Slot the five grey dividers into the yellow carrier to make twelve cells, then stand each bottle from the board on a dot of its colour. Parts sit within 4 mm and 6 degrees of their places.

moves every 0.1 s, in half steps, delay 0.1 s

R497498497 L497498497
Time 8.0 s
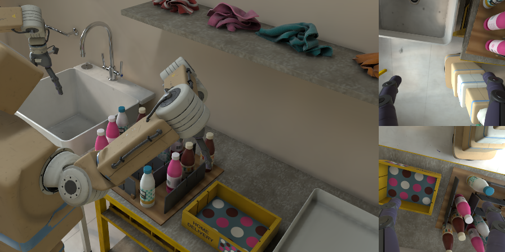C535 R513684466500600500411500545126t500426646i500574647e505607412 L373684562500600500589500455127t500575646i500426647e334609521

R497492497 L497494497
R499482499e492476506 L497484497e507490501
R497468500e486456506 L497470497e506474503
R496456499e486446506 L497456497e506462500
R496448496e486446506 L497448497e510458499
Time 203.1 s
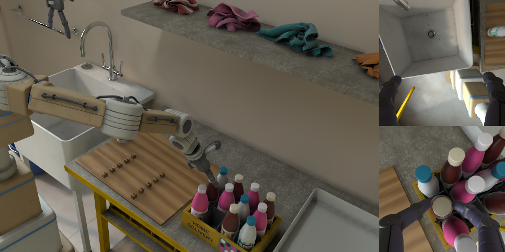C535 R538717478549586516533499406039t500472646i500528647e468628433 L373651624500600500571500430127t500575646i500426647e323576599

R494482499
R493458501
R485438513500496500500
R469430531500492500500
R450440551500488500500
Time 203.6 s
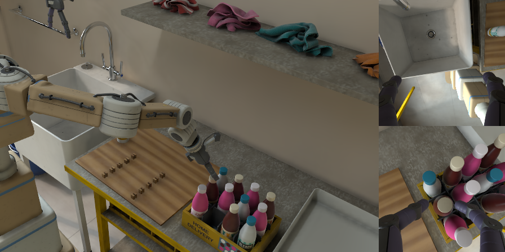C535 R535707480548586518535500406041t500471646i500529647e468624430 L373651624500600500571500430127t500575646i500426647e323576599

R436470566500484500500
R427490578500484500500
R426500577500484500500
R426500577500484500500e510494543
R427498575501484503500
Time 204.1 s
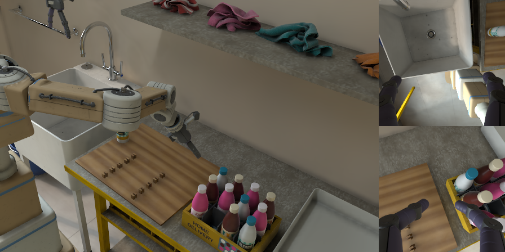C535 R518702499546585524548499412041t500471646i500529647e468621433 L373651624500600500571500430127t500575646i500426647e323576599

R427498575501484503500
R427500575500484500500
R427498578500484500500
R426498577500482500500
R426498577500482500500
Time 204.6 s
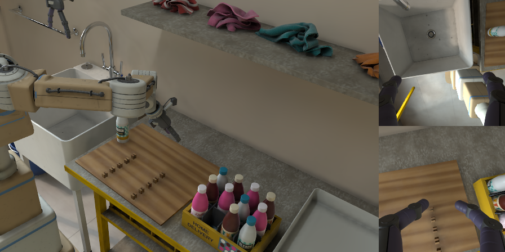C535 R498703521541586531561500421041t500471646i500529647e470621447 L373651624500600500571500430127t500575646i500426647e323576599

R426500577500484500500e495498578
R427500575502484501500e491496576
R427498575502484501500e486502573
R428496576500484500500
R427498578500484500500
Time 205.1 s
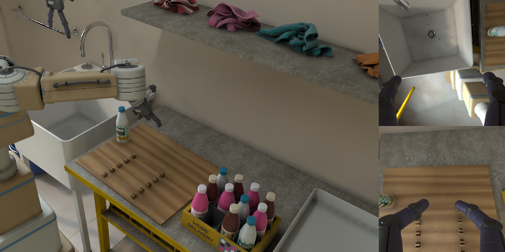C535 R478703542535586538573500431041t500471646i500529647e468621466 L373650624500600500571500430127t500575646i500426647e323577598

R427500575500484500500
R427498573500484500500
R427500575500484500500
R429500574502484501500
R429500574502482501500
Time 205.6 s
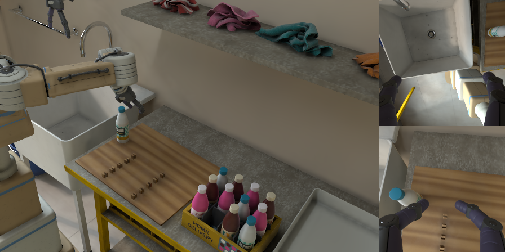C535 R459704564529586542582500443041t500471646i500529647e459622487 L373651625500600500571500430127t500575646i500426647e323576598

R430502572500484500500
R438508561500486500500
R457520541503490499500
R476522521503494499500
R492510507
